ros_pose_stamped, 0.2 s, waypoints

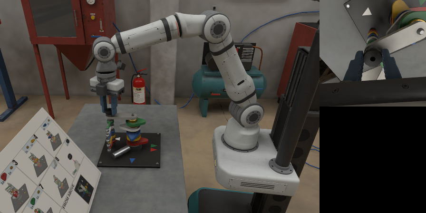R 592 196 1002, 0 1 -100, -97 26 0, 30. Camera 314 931 1434, 11 -87 -48, -99 -13 1
pose: {position: {x: 0.5918, y: 0.1965, z: 1.0016}, orientation: {x: -0.608, y: 0.794, z: 0.002, w: 0.005}}
gripper: {position: 0.0302}

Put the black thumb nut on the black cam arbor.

pose: {position: {x: 0.5909, y: 0.1973, z: 1.0004}, orientation: {x: -0.386, y: 0.922, z: 0.005, w: 0.002}}
gripper: {position: 0.0228}
